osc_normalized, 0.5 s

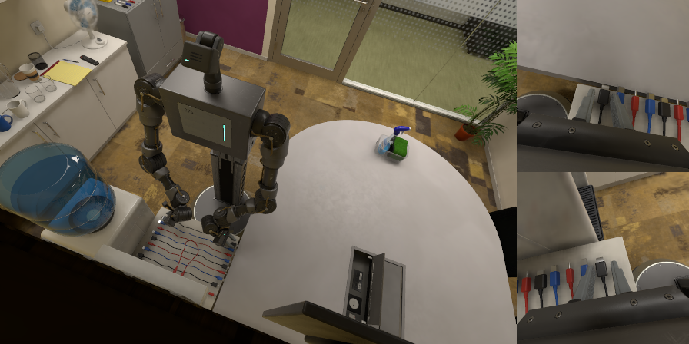R 355 -186 774, -1 -62 -79, -100 1 0, 29. L 358 215 774, 0 62 -79, 100 0 0, 29. Base. Camera 702 331 2128, -52 -8 -85, -33 94 11

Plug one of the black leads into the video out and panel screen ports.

[0.005, -0.004, -0.024, 0.012, 0.001, -0.001, 1.00, 0.000, -0.001, -0.024, 0.000, 0.000, 0.000, 1.00, 0.000, 0.000, 0.000]
